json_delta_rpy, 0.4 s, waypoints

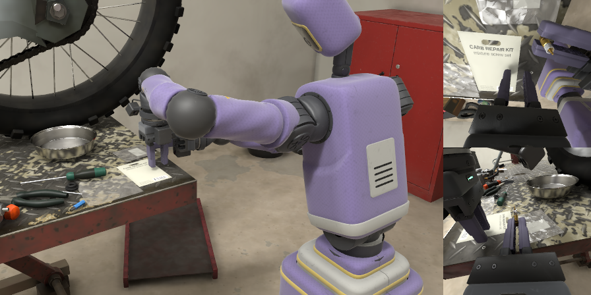R 360 332 32, 13 99 0, 99 -13 0, 5. L 296 353 20, 0 -1 -100, -1 -100 1, 20. Camera -538 761 447, 75 -52 -39, -56 -83 2

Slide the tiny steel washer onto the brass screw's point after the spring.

{"right": {"position": {"x": 0.1, "y": 0.0, "z": -0.3}}, "left": {"position": {"x": 0.2, "y": -17.1, "z": 0.1}, "rotation": {"roll": -0.1, "pitch": 0.1, "yaw": -0.1}, "grip": 0.17}}
